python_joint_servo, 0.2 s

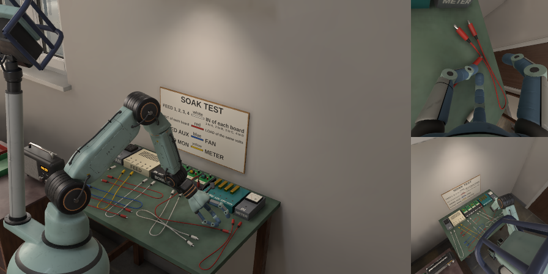R joints 16 39 116 76 -40 40, 433 -304 46, 18 -73 -66, -77 -52 37, 35, tips 0 -12 147, 47 27 147, -10 6 146. Torso joints 262. Base. Camera -765 -1051 1131, 74 51 -45, 58 -82 3
arm.servo_j([0.279, 0.679, 2.031, 1.320, -0.699, 0.695])
arm.gripper.move(0.035)
arm.move_thumb(0.000, -0.012, 0.147)
arm.move_index(0.047, 0.027, 0.147)
arm.move_middle(-0.010, 0.006, 0.146)
torso.move(0.262)
base.move(0.000, 0.000, 0.000)

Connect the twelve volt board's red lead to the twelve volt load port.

arm.servo_j([0.309, 0.707, 1.966, 1.371, -0.678, 0.622])
arm.move_thumb(0.000, -0.012, 0.146)
